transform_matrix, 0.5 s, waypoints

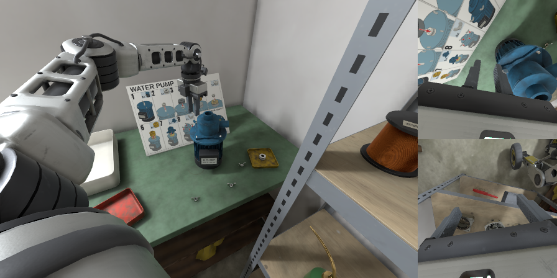R 13 -456 46, 0 0 -100, 0 100 0, 110. L 520 468 193, 0 0 -100, -8 -100 0, 27. Base. Head 39 39. Camera 107 54 520, 60 49 -63, 63 -78 0
right matrix: -1.000 -0.001 0.000 0.013 -0.001 1.000 0.000 -0.456 0.000 0.000 -1.000 0.046; gripper: 0.110
left matrix: 0.997 -0.075 -0.002 0.520 -0.075 -0.997 -0.002 0.468 -0.002 0.002 -1.000 0.193; gripper: 0.027
base: 0.000 0.000 0.000
head: 0.681 0.679

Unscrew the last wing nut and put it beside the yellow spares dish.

right matrix: -1.000 -0.001 0.000 0.013 -0.001 1.000 0.000 -0.457 0.000 0.000 -1.000 0.046
left matrix: 0.997 -0.075 -0.002 0.481 -0.075 -0.996 -0.050 0.461 0.002 0.050 -0.999 0.180
